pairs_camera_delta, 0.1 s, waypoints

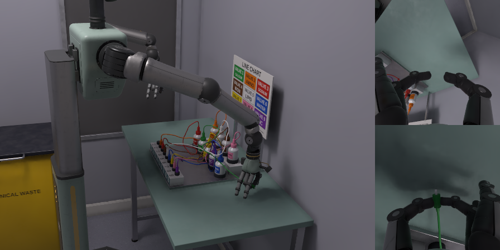R 285 280 1847, 1 96 29, -66 23 -71, 6, tips 0 -14 128, 23 86 141, 0 10 130, -23 83 143. L -165 -181 2425, 15 94 31, 36 -34 87, 22, tips 0 21 129, 23 -102 129, 0 -19 131, -23 -100 131. Base. Camera 993, 3 -92 -39

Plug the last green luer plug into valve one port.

R: position x=-8 y=-26 z=-6 rotation rx=-0.4 ry=+0.6 rz=+0.1 grip=-6 thumb thumb_x=+0 thumb_y=+15 thumb_z=-9 index index_x=+0 index_y=-5 index_z=+3 middle middle_x=+0 middle_y=-23 middle_z=-17 ring ring_x=+0 ring_y=-3 ring_z=+1 | L: position x=+0 y=+0 z=+0 rotation rx=-0.1 ry=+0.1 rz=-0.5 grip=-1 thumb thumb_x=+0 thumb_y=+0 thumb_z=+0 index index_x=+0 index_y=+0 index_z=+1 middle middle_x=+0 middle_y=+0 middle_z=+0 ring ring_x=+0 ring_y=-2 ring_z=-2 | base forward=+0 left=+0 turn_left=+0.0
